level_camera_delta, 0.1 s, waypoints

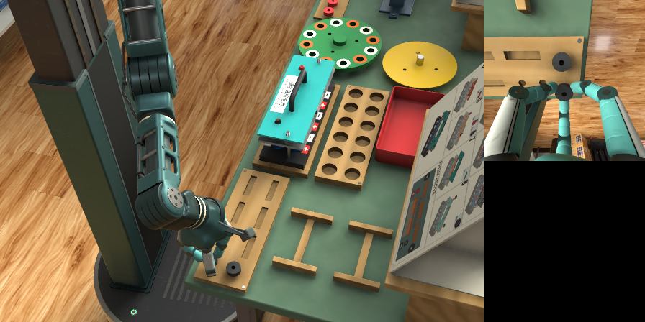R -147 1071 719, 0 100 0, -77 0 -64, 24, tips 0 -21 151, 17 10 151, -17 10 151. Base. Camera 1114, -6 74 67, 100 8 0

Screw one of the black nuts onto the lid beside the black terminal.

R536472557500509500486t500510496i487492493m513493493 B500500500
